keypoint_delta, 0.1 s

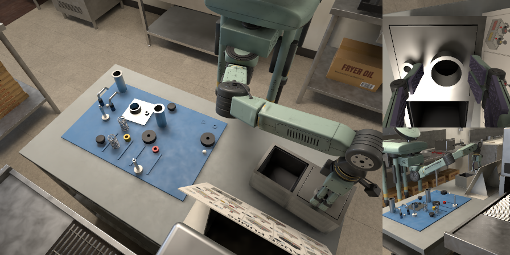R 356 737 284, 1 100 0, -63 1 -78, 68. Base. Camera 1774, -4 81 59, 100 5 0

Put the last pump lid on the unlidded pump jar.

R495472507501501499499501500 B500500500
